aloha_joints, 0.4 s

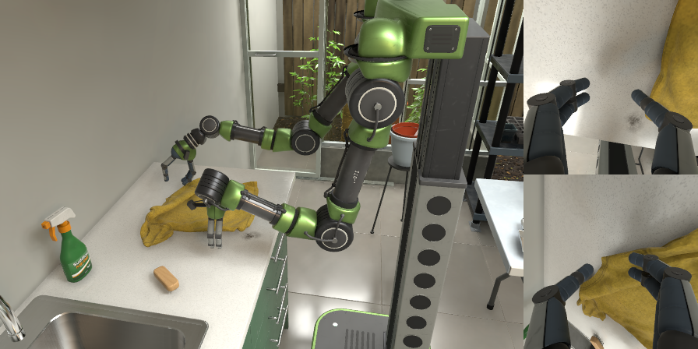R joints -6 29 74 36 -48 140, 761 -72 208, 32 23 -92, -75 -53 -40, 49, tips 0 -34 145, 12 33 146, -12 33 146. L joints 8 6 112 43 -106 107, 506 207 195, 8 0 -100, 17 -99 1, 59, tips 0 39 145, 12 -37 147, -12 -38 147. Torso joints 685. Base. Camera 104 1168 994, 22 -84 -50, -97 -23 -5
[0.140, 0.103, 1.958, 0.746, -1.855, 1.867, 0.47, 0.000, 0.039, 0.145, 0.012, -0.037, 0.147, -0.012, -0.038, 0.147, -0.105, 0.501, 1.290, 0.632, -0.846, 2.441, 0.39, 0.000, -0.034, 0.145, 0.012, 0.033, 0.146, -0.012, 0.033, 0.146, 0.685, 0.000, 0.000, 0.000]

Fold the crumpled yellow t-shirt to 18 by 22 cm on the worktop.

[0.141, 0.103, 1.958, 0.746, -1.855, 1.867, 0.47, 0.000, 0.039, 0.145, 0.012, -0.037, 0.147, -0.012, -0.038, 0.147, -0.110, 0.501, 1.202, 0.681, -0.766, 2.371, 0.39, 0.000, -0.033, 0.145, 0.012, 0.033, 0.146, -0.012, 0.032, 0.146, 0.685, 0.000, 0.000, 0.000]
